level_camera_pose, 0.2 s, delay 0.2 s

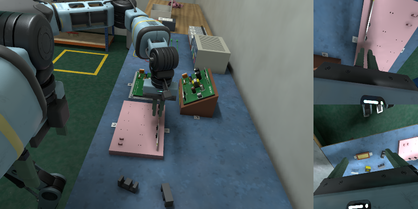R -168 324 274, 0 100 0, 5 0 100, 110. L 48 485 621, 0 100 1, -100 0 5, 11. Base. Camera 545, 6 59 81, 100 -9 0
R458581318500600500505500600110 L512621405500600501400500505011 B500500500

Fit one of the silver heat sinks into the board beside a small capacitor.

L513623385500600500400500506011
